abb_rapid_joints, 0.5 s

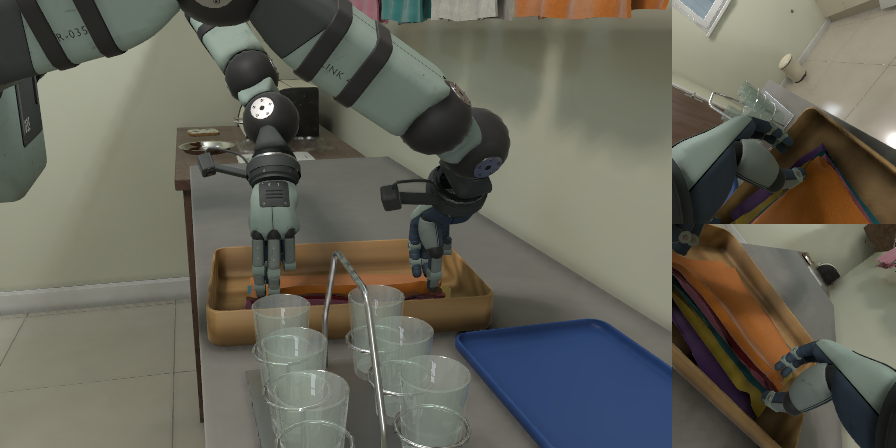R joints 114 23 11 67 -26 -49 -78, 581 -206 56, 0 -1 -100, 14 99 -1, 30, tips 13 18 105, 20 60 106, 6 61 105, -8 34 55. L joints 117 -11 47 90 1 -18 -70, 390 -177 58, -1 -1 -100, 15 99 -1, 30, tips 12 -18 104, 20 -60 105, 5 -60 105, -8 -34 55. Torso joints 674. Base. Camera 276 -868 342, 26 92 -29, 96 -28 0
T_ROB_R: MoveAbsJ [113.8,22.6,11.4,66.7,-25.9,-48.6,-78.5], vmax, fine, tool0;
T_ROB_R: g_MoveTo 30.1;
T_ROB_R: Set_thumb [12.7,17.9,104.6];
T_ROB_R: Set_index [19.6,60.5,105.7];
T_ROB_R: Set_middle [5.6,60.8,105.2];
T_ROB_R: Set_ring [-8.4,34.0,55.4];
T_ROB_L: MoveAbsJ [117.0,-10.8,47.2,90.1,1.5,-18.5,-70.2], vmax, fine, tool0;
T_ROB_L: g_MoveTo 30.0;
T_ROB_L: Set_thumb [12.2,-17.7,104.3];
T_ROB_L: Set_index [20.0,-60.3,105.0];
T_ROB_L: Set_middle [5.3,-60.3,105.4];
T_ROB_L: Set_ring [-8.3,-33.9,55.4];
Set_torso [674.4];
Set_base [0.0,0.0,0.0];

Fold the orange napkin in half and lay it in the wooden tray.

T_ROB_R: MoveAbsJ [118.9,22.2,11.5,68.6,-25.3,-50.9,-76.0], vmax, fine, tool0;
T_ROB_R: Set_thumb [13.1,18.2,104.9];
T_ROB_R: Set_index [20.1,60.2,105.3];
T_ROB_R: Set_middle [5.5,61.3,105.8];
T_ROB_R: Set_ring [-8.3,34.0,55.5];
T_ROB_L: MoveAbsJ [122.4,-8.0,49.2,92.7,1.8,-21.5,-68.0], vmax, fine, tool0;
T_ROB_L: Set_index [20.0,-60.4,104.9];
T_ROB_L: Set_middle [5.2,-60.4,105.4];
T_ROB_L: Set_ring [-8.3,-33.8,55.2];
